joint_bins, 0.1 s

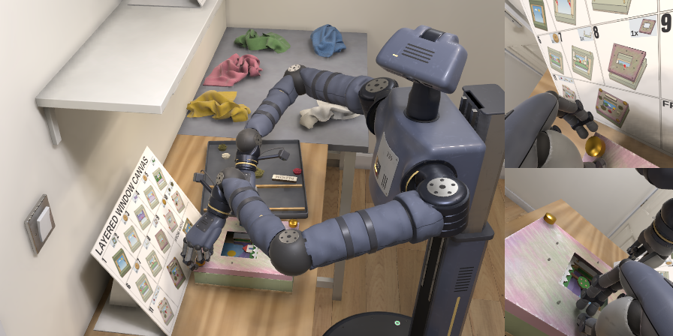R joints 70 58 -87 115 100 -33 -34, 453 -97 85, 8 25 -96, 24 93 26, 2, tips 15 39 123, 24 56 125, 6 56 126, -10 40 66, -21 39 60. L joints 81 11 -92 85 48 -100 113, 585 34 85, 1 0 -100, -77 -64 0, 32, tips 15 -23 125, 24 -70 125, 6 -70 125, -10 -40 66, -22 -40 59. Torso joints 658. Base. Camera 554 1149 1165, -8 -81 -59, -99 11 -2

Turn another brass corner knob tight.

128 128 128 128 128 128 128 63 128 128 128 128 128 128 128 128 128 128 128 128 128 128 128 128 128 128 128 128 128 128 81 128 126 128 128 129 128 128 129 128 128 128 128 128 128 128 128 128 128 128
